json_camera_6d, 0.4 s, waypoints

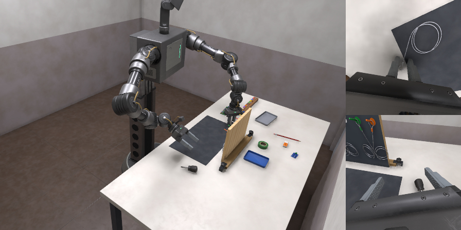R 113 158 1449, 78 62 -11, -34 26 -90, 110. L 406 57 1842, -5 84 54, -95 13 -29, 22. Base. Camera 1031, 6 -84 -54
{"right": {"position": [0.113, 0.158, 1.449], "rotation": [0.528, -0.742, -0.413, -0.339, 0.262, -0.904], "gripper": 0.110}, "left": {"position": [0.406, 0.057, 1.842], "rotation": [0.310, 0.528, -0.790, -0.949, 0.126, -0.289], "gripper": 0.022}, "base": [0.000, 0.000, 0.000]}

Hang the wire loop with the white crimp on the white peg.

{"right": {"position": [0.114, 0.158, 1.448], "rotation": [0.524, -0.743, -0.415, -0.340, 0.264, -0.902], "gripper": 0.110}, "left": {"position": [0.405, 0.059, 1.844], "rotation": [0.309, 0.530, -0.790, -0.950, 0.125, -0.288], "gripper": 0.000}, "base": [-0.001, 0.000, 0.000]}
